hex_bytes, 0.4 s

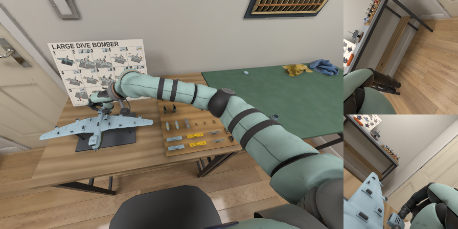R -268 375 291, -36 93 -1, -93 -36 2, 5, tips 14 26 90, 15 49 92, 6 38 53. L -559 436 -104, 5 98 -21, 100 -5 3, 81, tips 13 10 103, 18 -89 104, 3 -90 105. Base. Camera 1338, 2 80 60, 100 -3 0

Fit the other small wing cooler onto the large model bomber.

87A98B9327C98CA611FFF800800800800800800800800800800800800800800800000800800800800800800800800800800800800
